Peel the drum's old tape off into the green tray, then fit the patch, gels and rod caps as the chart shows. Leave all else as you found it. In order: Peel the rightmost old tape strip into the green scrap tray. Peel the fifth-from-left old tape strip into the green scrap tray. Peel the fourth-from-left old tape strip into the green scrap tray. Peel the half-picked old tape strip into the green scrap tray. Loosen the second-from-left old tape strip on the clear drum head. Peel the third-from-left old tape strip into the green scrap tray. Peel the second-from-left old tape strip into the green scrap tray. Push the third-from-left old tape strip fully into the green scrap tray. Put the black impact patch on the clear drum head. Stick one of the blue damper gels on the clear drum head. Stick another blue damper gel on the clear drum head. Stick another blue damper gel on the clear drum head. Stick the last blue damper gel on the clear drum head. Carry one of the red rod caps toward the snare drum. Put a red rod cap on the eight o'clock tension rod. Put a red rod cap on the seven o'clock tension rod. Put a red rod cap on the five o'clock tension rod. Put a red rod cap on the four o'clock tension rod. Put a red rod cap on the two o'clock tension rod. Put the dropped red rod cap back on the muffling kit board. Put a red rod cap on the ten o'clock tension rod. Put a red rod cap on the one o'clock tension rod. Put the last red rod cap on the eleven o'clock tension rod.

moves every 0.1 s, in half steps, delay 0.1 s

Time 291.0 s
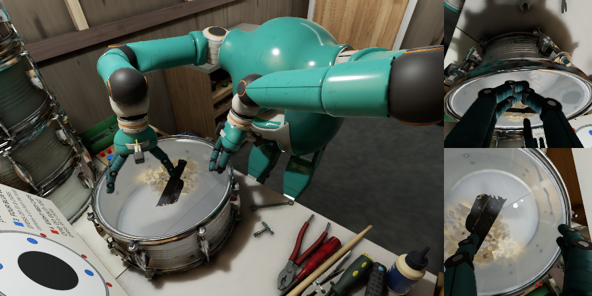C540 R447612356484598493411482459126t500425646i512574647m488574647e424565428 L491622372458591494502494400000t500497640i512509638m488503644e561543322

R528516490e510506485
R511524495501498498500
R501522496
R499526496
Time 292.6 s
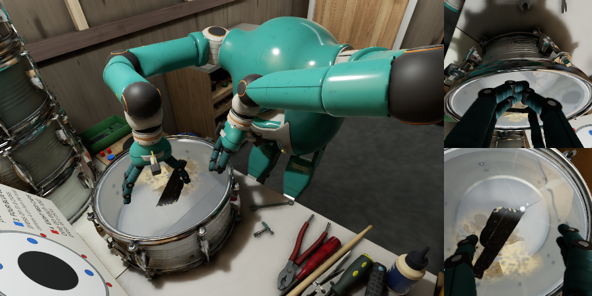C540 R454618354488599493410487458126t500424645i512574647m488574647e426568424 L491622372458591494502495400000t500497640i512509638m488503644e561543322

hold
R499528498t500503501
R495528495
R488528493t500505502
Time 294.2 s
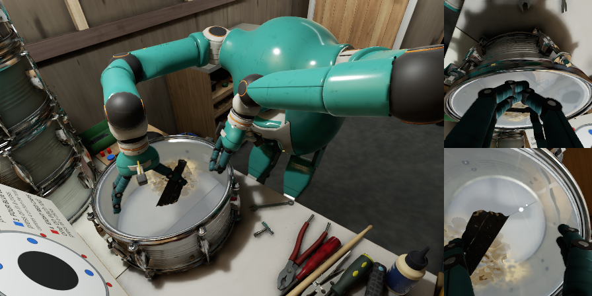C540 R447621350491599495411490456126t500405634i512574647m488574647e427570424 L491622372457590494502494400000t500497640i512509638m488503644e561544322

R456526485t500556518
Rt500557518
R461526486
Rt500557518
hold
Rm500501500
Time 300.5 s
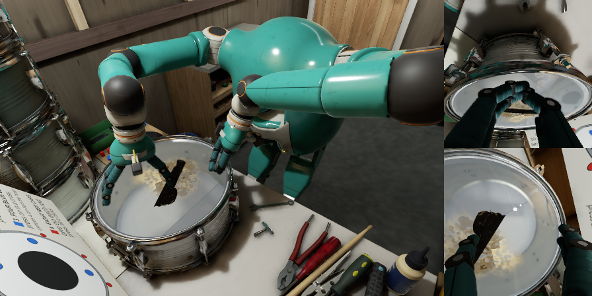C540 R447613348484598492412482456126t500425646i512574647m488574647e428566422 L491622372458591494502494400000t500496639i512509638m488500646e561544322

R512522497499498498500
R503526497
R497524497500500500500
R499522498
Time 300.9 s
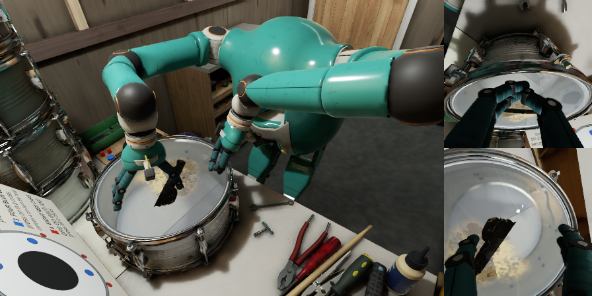C540 R451617348485599492412483455126t500425646i512574647m488574647e429567421 L491622372458591494501495400000t500496639i512509638m488500646e561543322

R499518498
hold
hold
hold
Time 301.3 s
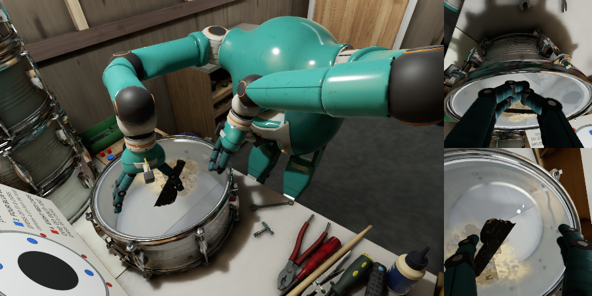C540 R451618348486599492412484455126t500425646i512574647m488574647e429568421 L491622372458591494501494400000t500496639i512509638m488500646e561543322

hold
R500520500
R499524498
R499526498
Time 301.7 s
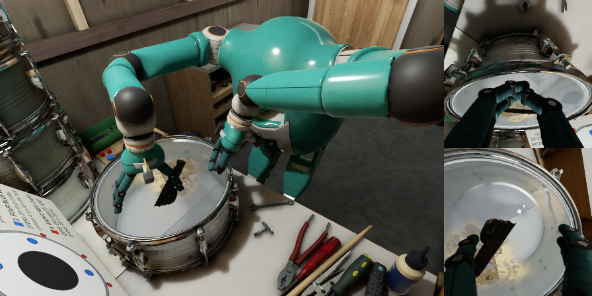C540 R451618348487599493412485455126t500425645i512574647m488574647e429569421 L491622372458591494501494400000t500496639i512509638m488500646e561544322

R502528499
hold
R500528500t500501500 Lt500508506i500488509m500497501
Lt500506505i500489508m500498500
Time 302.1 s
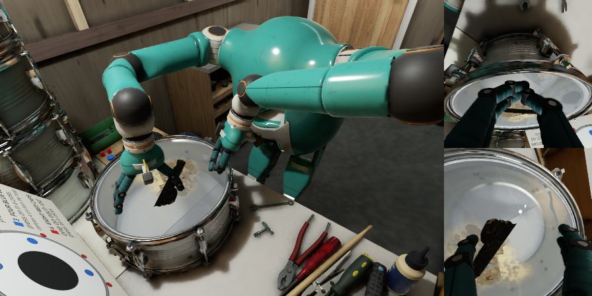C540 R451618348489599493412487455126t500424645i512574647m488574647e429569421 L491622372458591494501495400000t500496639i512509638m488500646e561543322

R499528498 Lt500505504i500490507m500500499
R493528496 Lt500501502i500493506m500502498
R487528491t500503502 Lt500496500i500497505m500507497
R482526488t500506503 Lt500492497i500500503m500510495
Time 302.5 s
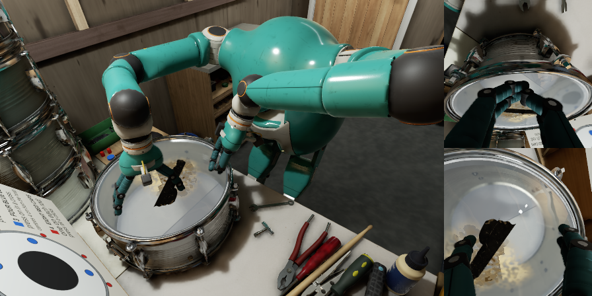C540 R450619347489599493412488455126t500420643i512574647m488574647e429569421 L491622372458591494502495400000t500496639i512509638m488500644e561544322

R478526489t500509504
R476524488t500513506 Lt500498501i500495505m500504498
R473524487t500517508 Lt500500502i500494506m500502499
R471526485t500521510 Lt500509506i500487509m500494502
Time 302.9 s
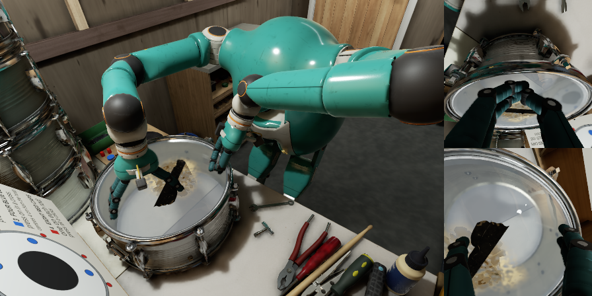C540 R447620346489599494412488454126t500411638i512574647m488574647e429570420 L491622372458590494502494400000t500496640i512509638m488501645e561544322

R469526486t500527512
R467526484t500532514
R465526485t500536515
R460528482t500541516
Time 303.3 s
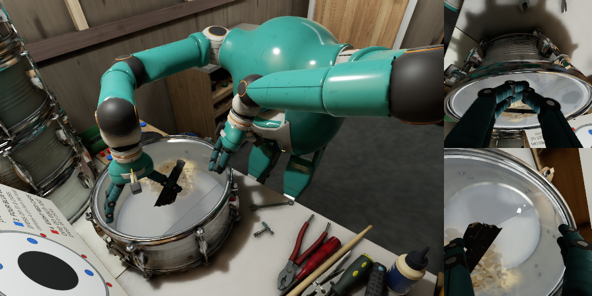C540 R445621344491599494412489453126t500406635i512574647m488574647e430571419 L491622372458590494502494400000t500496640i512509638m488499645e561544322

R455528481t500546518
Rt500551519
Rt500556519 L505536496t500508505i500489508m500499501
R463524487t500557519 Lt500502503i500493507m500503499
hold
Rt500556518 Lt500504503i500491507m500501499
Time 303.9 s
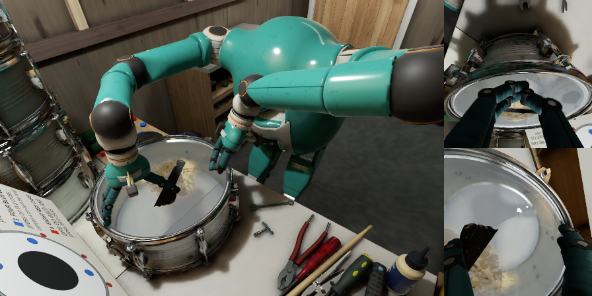C540 R444621343492600495413490452126t500405634i512574647m488574647e431571419 L491622372457590494501494400000t500496640i512509638m488500645e561544322

Lt500507505i500488508m500497501
hold
Lt500503504i500491507m500501500
R461526486 Lt500505504i500490507m500499500
R456528483 Lt500508505i500488508m500497501
R451530480 Lt500509506i500487509m500496502
R447530479 Lt500503503i500491507m500501499
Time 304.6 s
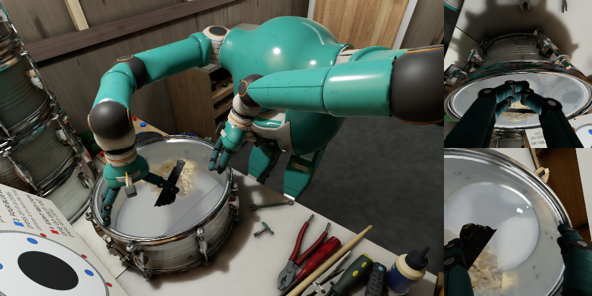C540 R443622343492600495413490452126t500405634i512573647m488574647e431571418 L491622372457590494502494400000t500496639i512509638m488500645e561544322

R447530479t500557518 L503538495t500501503i500492507m500502499
Ri500504498 Lt500504504i500491507m500499500
R461530486i500505498 Lt500501502i500492506m500501499
Ri500506497
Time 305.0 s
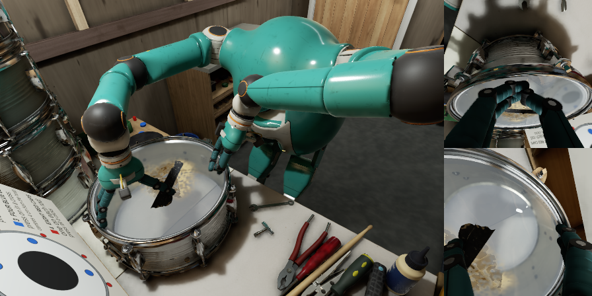C540 R441622342492600495412490453126t500405634i512570648m488574647e431571418 L491622372457590494502494400000t500496640i512509638m488500645e561544322

Ri500507497 Lt500497499i500496504m500506497
Lt500494498i500498503m500508496
R461526488i500508497
R463518487i500509497
R463510487t500557517
R463500487i500509496 Lt500495499i500497504m500505497
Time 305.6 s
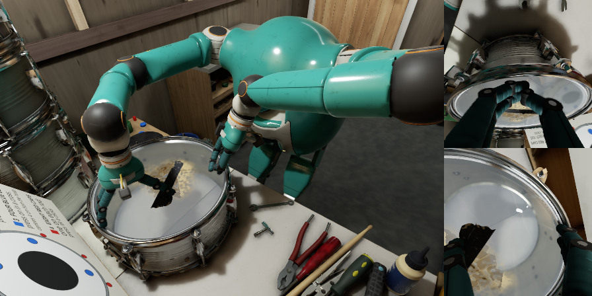C540 R441621342492600495412490453126t500407635i512571648m488575647e431571418 L491622372457590494502494400000t500496639i512509638m488502644e561544322

R463494487i500510496 Lt500498501i500495505m500503498
R463490487i500511495 Lt500500502i500493506m500501499
R479496493i500503499 Lt500501503m500501500
R488494495t500520502i500496501 L506536498
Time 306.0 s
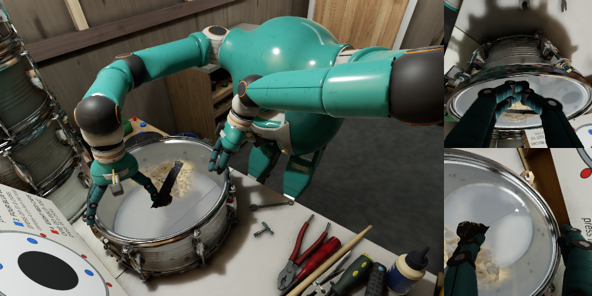C540 R437617341488599493412486455112t500448651i512580644m488575647e431568418 L491622372458590494502494400000t500496639i512509638m488501644e561544322

R497486497t500502501i500494502 Lt500502503i500492507m500501500
R497478497t500477498i500496502 L506534500t500507505i500489508m500497501
R497478497t500469495 Lt500508505i500488508m500496501
R498480499t500472494 Lt500506505i500489508m500498501
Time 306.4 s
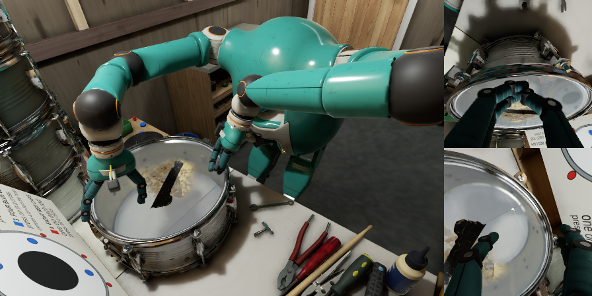C540 R436613340485599492412483455111t500447651i512575646m488575647e431566418 L491622372458590494502494400000t500496640i512509638m488500645e561544322

R499486498t500484495 Lt500502503i500493507m500502499
Lt500501502i500494506m500503498
R499502498 Lt500503503i500492507m500501499
Lt500500502i500494506m500503499
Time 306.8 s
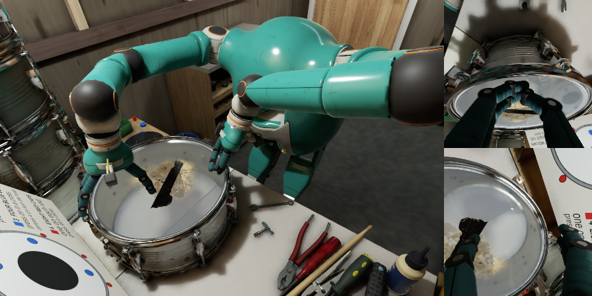C540 R437610340484598492412482455126t500426646i512574647m488575647e432565418 L491622372458590494501494400000t500496640i512509638m488500645e561544322

Lt500495499i500498504m500507497
R500502500499498498500t500508500i500492500m500492500 Lt500497500i500496505m500506497
R505502505501492498500t500512500i500488500m500487500 Lt500504504i500491507m500499500
R513504511501484498500t500511500i500489500 Lt500506505i500489508m500497501
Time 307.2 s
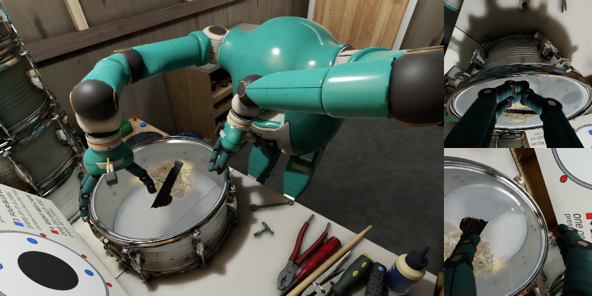C540 R437610341485599492413483454123t500430646i512569647m488570647e431565418 L491622372458590494502494400000t500496640i512509638m488501645e561544322

R521504517503474495500t500509499i500490499m500490499
R524504520505468495500t500507500i500490500m500489500
R527504524505466495500t500506500i500489500m500488500 Lt500509506i500487509m500496502
R529504523505464495500t500506500i500489500m500488500e486498518
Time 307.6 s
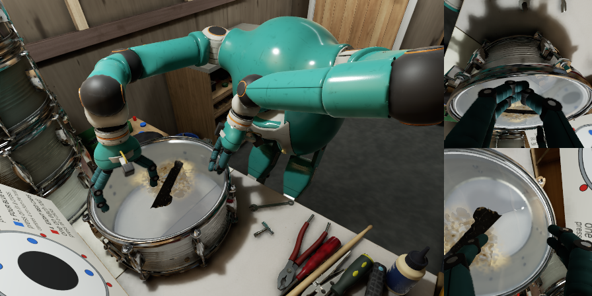C540 R443611346490599491426487434094t500442646i512554647m488553647e428566422 L491622372458590494502494400000t500496640i512509638m488500645e561544322

R529504523505464495500t500506500i500489500m500488500 Lt500508505i500488508m500497501
R529504523505464495500t500507500i500489500m500488500 Lt500506504i500490507m500499500
R530504525507464496500t500508500i500495500m500495500 Lt500503503i500491507m500501499
R530504525507466496500t500509500i500495500m500495500 Lt500497500i500496505m500506497
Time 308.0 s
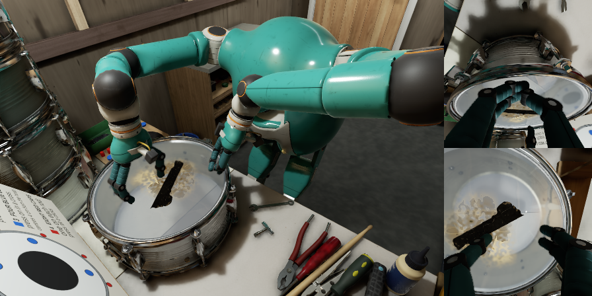C540 R449611351495600493444492418076t500449646i512543647m488541647e426566424 L491622372458590494501495400000t500496639i512509638m488500645e561544322

R529504523507466496500t500509500i500496500m500498500 Lt500494498i500499503m500509495
R529504523507464496500t500499500i500498500
R529504521505466496500t500509499i500489499m500490499
R524504518506472498500t500501500i500499500m500499500
